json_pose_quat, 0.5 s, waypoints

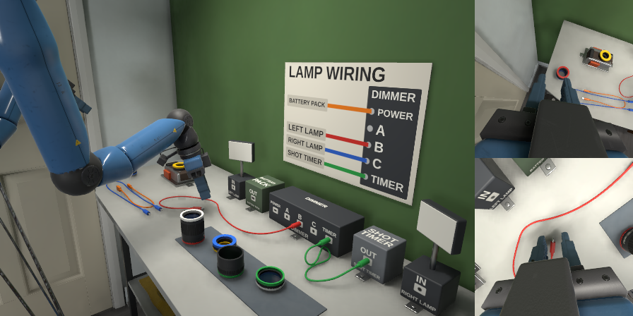R 504 -238 62, 18 -20 -96, -73 -68 0, 28. L 483 317 276, 70 -14 -70, -20 -98 0, 30. Base. Camera -183 -865 448, 77 57 -29, 59 -81 -2
{"right": {"position": [0.504, -0.238, 0.062], "rotation": [0.055, 0.909, -0.395, 0.124], "gripper": 0.028}, "left": {"position": [0.483, 0.317, 0.276], "rotation": [0.039, 0.917, -0.092, 0.387], "gripper": 0.030}, "base": [0.000, 0.000, 0.000]}

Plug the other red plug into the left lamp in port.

{"right": {"position": [0.504, -0.207, 0.061], "rotation": [0.060, 0.897, -0.418, 0.127]}, "left": {"rotation": [0.040, 0.917, -0.093, 0.386]}}
